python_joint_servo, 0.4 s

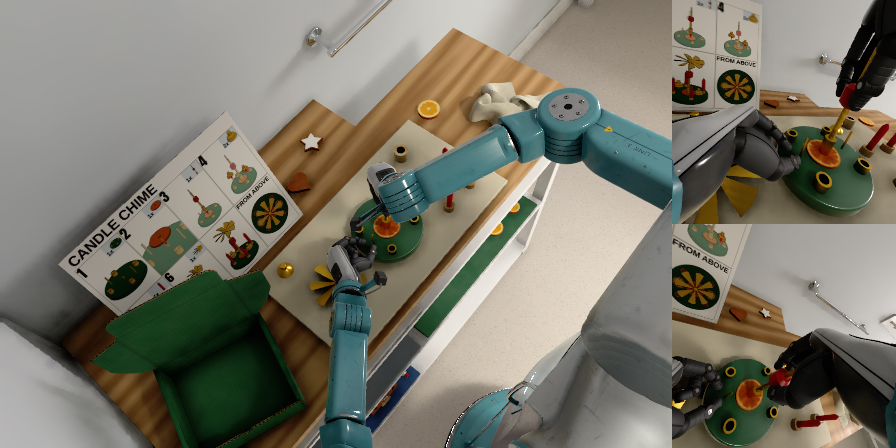R joints 82 10 -92 80 43 -92 103, 557 -52 991, 1 -1 -100, 86 -51 1, 25, tips 14 26 124, 24 65 125, 5 67 125. L joints 42 25 -65 78 27 -17 86, 553 13 890, 10 -80 -59, -99 -11 -3, 3, tips 20 -34 123, 18 -59 123, 6 -44 73. Torso joints 382. Base. Camera 117 328 2027, 40 -24 -88, -69 -72 -12
right.servo_j([1.439, 0.167, -1.608, 1.388, 0.742, -1.605, 1.790])
right.gripper.move(0.025)
right.move_thumb(0.014, 0.026, 0.124)
right.move_index(0.024, 0.065, 0.125)
right.move_middle(0.005, 0.067, 0.125)
left.servo_j([0.730, 0.444, -1.130, 1.357, 0.469, -0.288, 1.494])
left.gripper.move(0.003)
left.move_thumb(0.020, -0.034, 0.123)
left.move_index(0.018, -0.059, 0.123)
left.move_middle(0.006, -0.044, 0.073)
torso.move(0.382)
base.move(0.000, 0.000, 0.000)

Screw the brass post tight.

right.servo_j([1.473, 0.429, -1.652, 1.569, 0.862, -1.023, 1.032])
right.gripper.move(0.030)
right.move_thumb(0.014, 0.024, 0.124)
right.move_index(0.024, 0.069, 0.125)
right.move_middle(0.006, 0.070, 0.126)
left.servo_j([0.730, 0.432, -1.154, 1.319, 0.479, -0.292, 1.486])
left.gripper.move(0.013)
left.move_thumb(0.015, -0.027, 0.124)
left.move_index(0.015, -0.066, 0.125)
torso.move(0.381)
